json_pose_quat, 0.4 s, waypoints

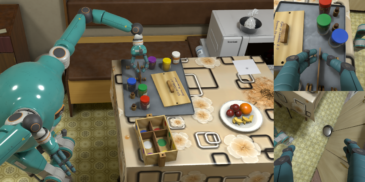R 287 -377 982, 39 -1 -92, 62 -73 28, 126, tips 0 -75 146, 12 74 147, -12 74 147. L 515 405 837, 19 -47 -86, -96 -29 -5, 13, tips 0 16 145, 12 -14 146, -12 -14 146. Base. Camera 649 -1217 2241, -7 72 -70, 99 12 3
{"right": {"position": [0.287, -0.377, 0.982], "rotation": [0.079, 0.912, 0.358, 0.185], "gripper": 0.126, "thumb": [0.000, -0.075, 0.146], "index": [0.012, 0.074, 0.147], "middle": [-0.012, 0.074, 0.147]}, "left": {"position": [0.515, 0.405, 0.837], "rotation": [0.135, 0.770, -0.582, 0.223], "gripper": 0.013, "thumb": [0.000, 0.016, 0.145], "index": [0.012, -0.014, 0.146], "middle": [-0.012, -0.014, 0.146]}, "base": [0.000, 0.000, 0.000]}

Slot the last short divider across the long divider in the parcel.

{"right": {"position": [0.286, -0.377, 0.982]}, "left": {"position": [0.515, 0.403, 0.804]}}
